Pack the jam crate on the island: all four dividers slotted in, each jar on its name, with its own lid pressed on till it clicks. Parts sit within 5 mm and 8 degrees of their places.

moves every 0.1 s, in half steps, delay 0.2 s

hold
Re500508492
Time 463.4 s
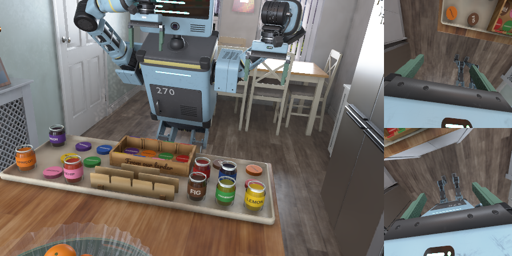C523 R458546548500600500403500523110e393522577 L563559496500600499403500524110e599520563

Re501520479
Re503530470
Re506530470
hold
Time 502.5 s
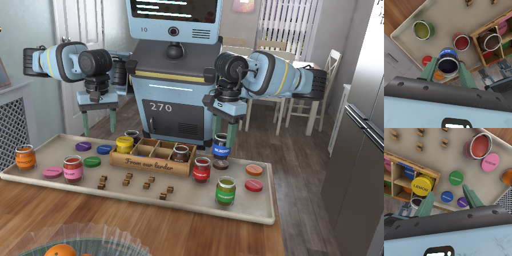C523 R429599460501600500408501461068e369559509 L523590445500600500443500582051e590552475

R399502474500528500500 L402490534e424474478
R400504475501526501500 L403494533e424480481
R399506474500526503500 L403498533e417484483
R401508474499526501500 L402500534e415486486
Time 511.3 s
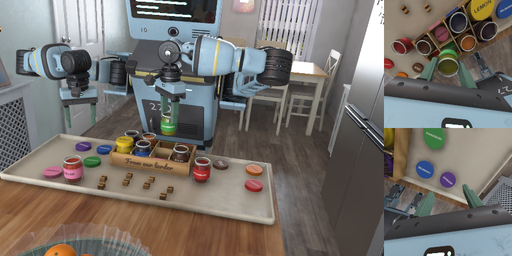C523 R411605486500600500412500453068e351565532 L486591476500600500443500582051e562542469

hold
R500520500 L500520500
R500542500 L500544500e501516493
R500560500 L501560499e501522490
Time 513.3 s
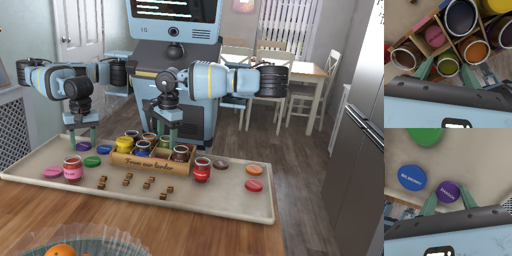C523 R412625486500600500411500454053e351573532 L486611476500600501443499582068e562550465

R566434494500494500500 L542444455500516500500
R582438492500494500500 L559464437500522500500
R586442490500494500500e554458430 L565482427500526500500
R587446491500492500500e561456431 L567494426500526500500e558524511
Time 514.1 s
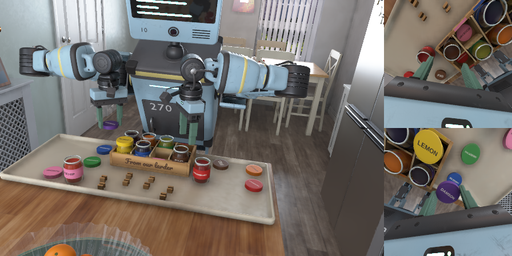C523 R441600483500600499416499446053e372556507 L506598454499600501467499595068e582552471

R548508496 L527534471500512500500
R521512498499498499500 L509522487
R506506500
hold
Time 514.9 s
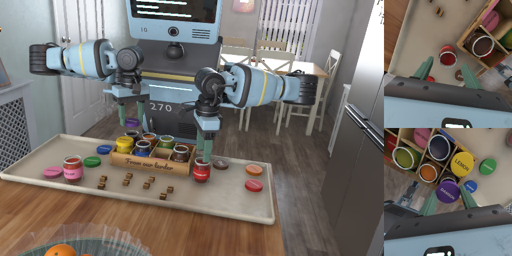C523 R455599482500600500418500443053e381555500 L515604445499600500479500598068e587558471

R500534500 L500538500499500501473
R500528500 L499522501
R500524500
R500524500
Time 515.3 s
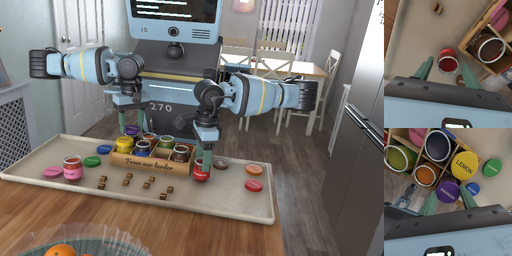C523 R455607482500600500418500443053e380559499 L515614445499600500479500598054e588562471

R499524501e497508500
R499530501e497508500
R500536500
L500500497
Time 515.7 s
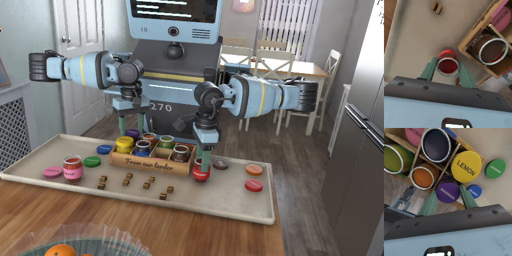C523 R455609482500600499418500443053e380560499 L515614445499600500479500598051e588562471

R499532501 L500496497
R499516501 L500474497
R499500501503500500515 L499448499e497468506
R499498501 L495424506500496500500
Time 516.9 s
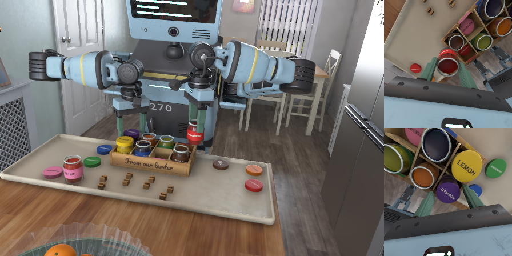C523 R455608482500600500418500443068e380558499 L506588462500600500457500590051e581545473

R425460501 L481522537501486501500
R405486502 L489518517
R407512503 L496506504500498500500
R432530502
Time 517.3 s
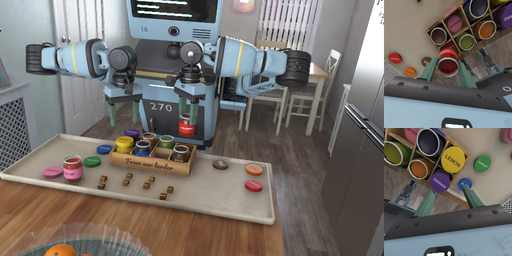C523 R444598482500600500418500443068e370557508 L501591474499600500444500583051e578543473

R460538501
R486528500
hold
R500500500
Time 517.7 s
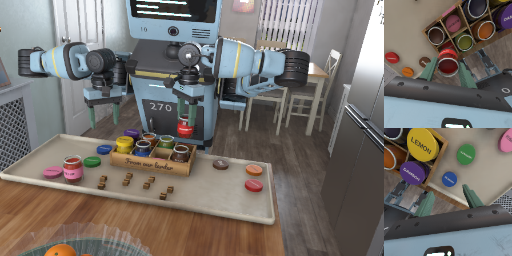C523 R431604483500600500418500443068e362562515 L501591474499600500443500582051e578543473

hold
R500504500 L500504500
R500522500e499502501 L500522500
R500542500 L501542501
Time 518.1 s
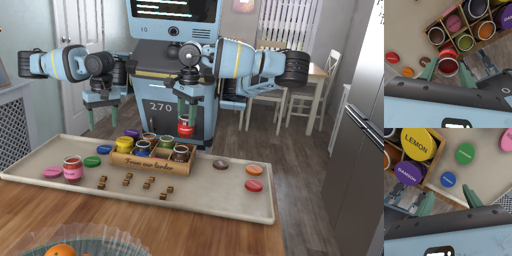C523 R431605483500600500418500443068e362563515 L501591474499600500443500582051e578543473

R499558499 L501556501
R500568500 L500562500
R500564500 L500558500
R500554500 L500550500
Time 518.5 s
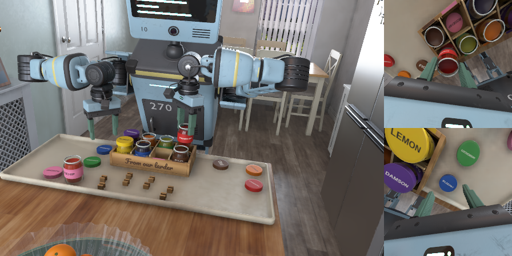C523 R431616482500600500418500443068e362568515 L501603474499600500443500582051e578548470

R500540500497500500500 L501540501e498514496
R500528500497500500474e499506501 L500528500500500500517
R499514501500500500500 L500514500
R500504500
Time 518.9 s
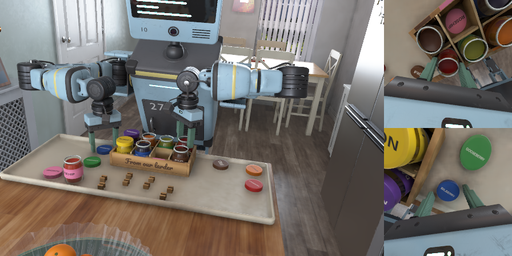C523 R431625482500600499418499443060e361572515 L501612474499600500443500582052e578552469

hold
R500496500 L500496500
R500470500 L500472500
R503438497 L504446498500498500500
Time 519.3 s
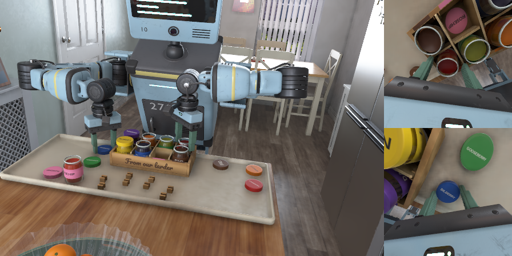C523 R431626482500600500418500443053e361572515 L501612474499600500443500582068e578552469

R510412493 L534438493500488500500
R521400487 L568446489500478500500
R543408472e541448465 L590466486501470501500
R565426460e562450448 L598484483503462500500e589506551
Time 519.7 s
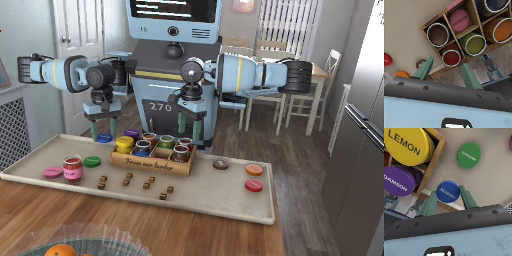C523 R433608481500600499418500443053e364564513 L508600473499600499436500577068e585548473

R583450452e577462438 L598498483501454499500
R593470450e586472438 L589508484499450499500
R599488453e591484440 L561530491500460500500
R596494456e592486449 L532538495500476500500
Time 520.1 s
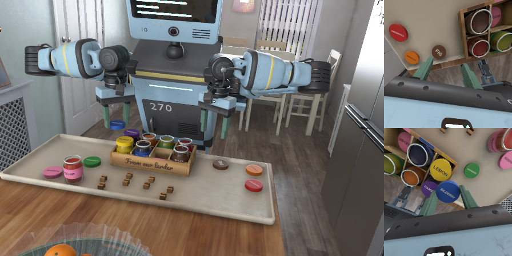C523 R450597472500600500418500442053e380555501 L528599469499600500415499553068e604551485

R578510466 L511528500501488499500
R554518477 L501508499
R527516489
R507504496
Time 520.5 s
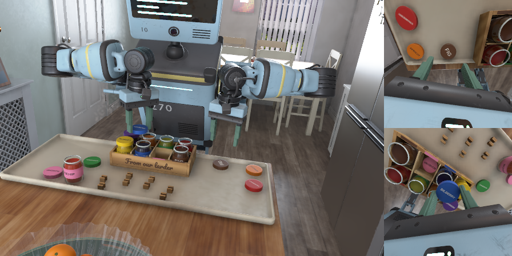C523 R467598464500600500418500442053e396554492 L533604469499600500409499542068e607555487

hold
hold
R500524500 L500512500
R500546500 L500524500
R500550500 L500536500
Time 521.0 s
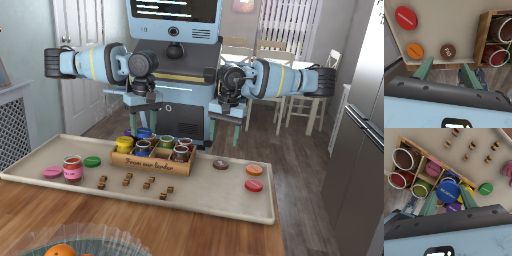C523 R468599464500600500418500443053e396556491 L532604469499600500410499543068e607555487

R500538500499500499500 L500544500
R500532500 L500548500
R500526500 L500546500
R500528500 L500542500
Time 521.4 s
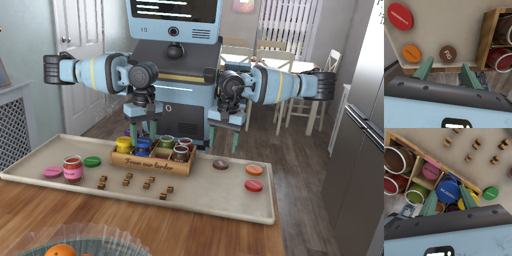C523 R468608464501600499418500443053e395560491 L532613469499600500410499543068e608559486

R500534500 L499540499
R500536500 L500534497
R500532500 L500528497
R500516500 L500522497
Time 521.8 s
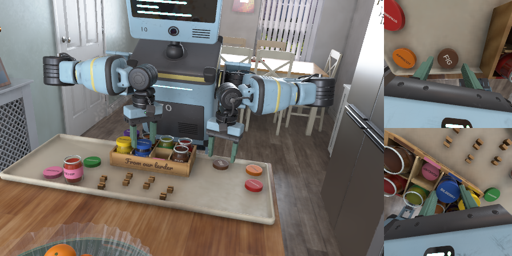C523 R468609464501600498418500443053e395561491 L532622469499600500410499543068e608563485

R500502500 L500516497
R500498500 L500508497
hold
hold
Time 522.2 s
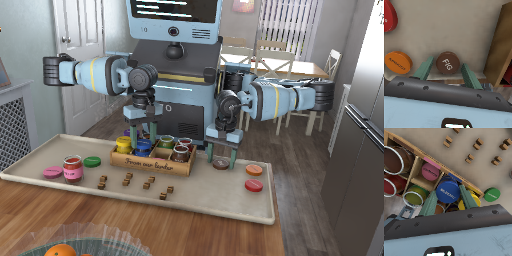C523 R468609464501600499418500443053e395561491 L532626469499600500410499543068e608564484

R500498500500500500515 L500498500499500499475
hold
L500500500500500500500
hold
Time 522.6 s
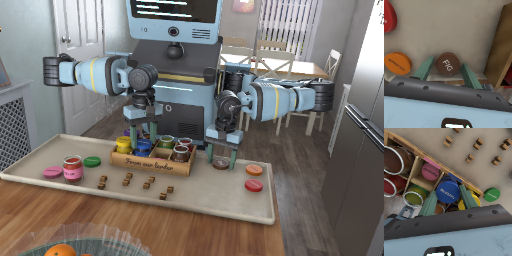C523 R468608464501600499418500443068e395561491 L532626469500600500410500543061e607564484

R500496500 L500496500
R494470500e500478506 L497474500e499484501
R484444499 L494448497500502500500e493470502
R449444496500504500500 L479430494500510500500e480462492
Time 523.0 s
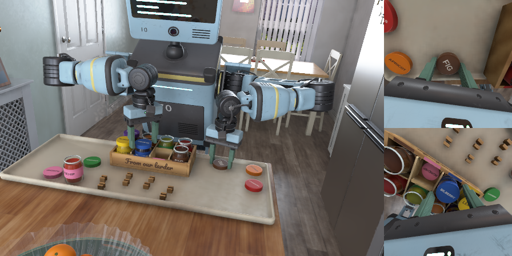C523 R468607464501600499418500443068e395559491 L532625469500600500410500543053e607563484

R412462494500510500500 L459422489500518500500
R391482491501510501500 L440424482500526500500
R386496490501510501500 L430432481500530500500
R389510490500510500500 L424442478500534500500
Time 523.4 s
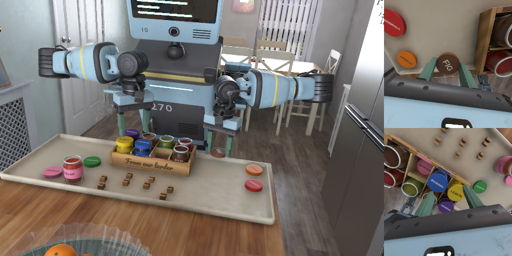C523 R454597463501600499416500446068e384556498 L526610467499600500414500551053e600555480

R395520492500510500500e432516549 L420450477500534500500e420466466
R419532496501508501500 L416458476500536500500e415472467
R452538496 L420472477500536500500e420482472
R480528498 L441502481500528500500e441498478
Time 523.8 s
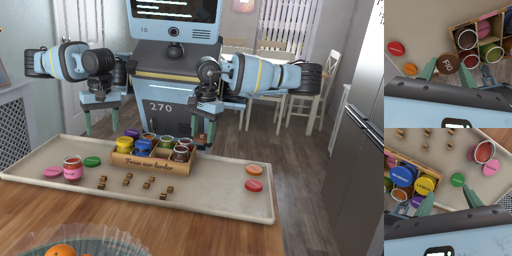C523 R431600461500600500412500452068e370560507 L510597462500600500429500571053e583548473

L464524488499516501500
R500500500 L486522495499506501500
hold
L500500500500500500500
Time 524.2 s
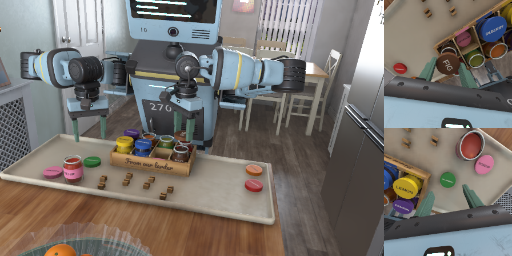C523 R427604460500600500412500453068e368562508 L498598459500600500443500582053e574548469

hold
R501502499 L500504500
R503510500 L500518500
R501518501 L501532501
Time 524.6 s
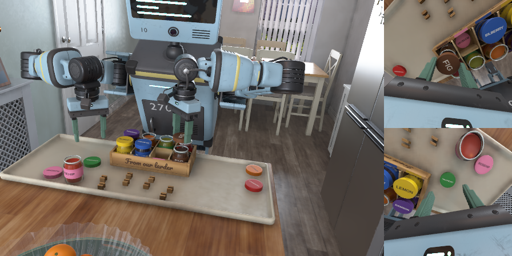C523 R427604460500600500412500453068e368562508 L498599459500600500443500582053e574548469

R499528501 L501536501
R497534500499502499500 L500532500
R499540501 L500526500
R500542500 L500524500
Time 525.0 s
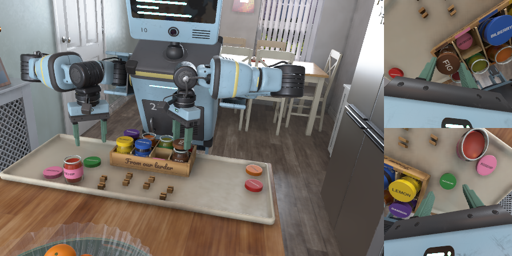C523 R427610460500600500411500454068e368564509 L498605459500600500443500582053e575552468

R500542500 L500524500
R500538500 L500524500
R500532500 L499528501
R499530499 L499534501
